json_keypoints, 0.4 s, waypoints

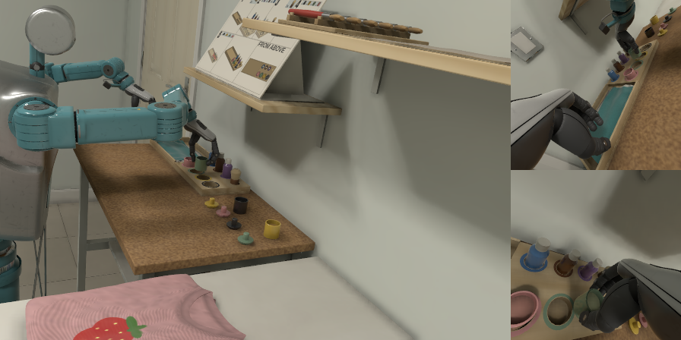R 625 -45 78, -1 0 -100, 82 -57 -1, 35, tips 15 21 124, 21 71 126, 4 72 125. L 527 288 122, 15 -9 -98, -85 49 -18, 23, tips 15 -28 124, 21 -65 125, 4 -66 125. Base. Camera 13 -1403 563, 49 81 -32, 87 -47 15
{"right": {"points": [626.1, -45.2, 197.8, 602.8, -29.3, 77.9, 647.9, -60.9, 77.6], "thumb": [15.1, 21.5, 124.2], "index": [21.5, 71.1, 125.5], "middle": [3.7, 71.8, 125.3]}, "left": {"points": [508.5, 298.6, 240.3, 508.4, 298.8, 118.4, 545.2, 277.6, 125.9], "thumb": [15.1, -27.5, 124.5], "index": [21.0, -65.4, 125.4], "middle": [4.0, -65.9, 125.5]}, "base": [0.0, 0.0, 0.000]}

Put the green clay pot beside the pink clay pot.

{"right": {"points": [625.1, -8.3, 187.2, 608.2, 3.7, 67.2, 641.4, -19.6, 67.1], "thumb": [16.1, 35.9, 121.4], "index": [20.9, 60.4, 123.3], "middle": [3.9, 67.2, 124.0]}, "left": {"points": [508.2, 298.6, 240.0, 508.1, 298.8, 118.1, 544.8, 277.6, 125.7], "thumb": [15.1, -27.3, 124.7], "index": [21.1, -65.9, 125.3], "middle": [4.3, -66.5, 125.5]}, "base": [-0.1, 0.0, 0.000]}
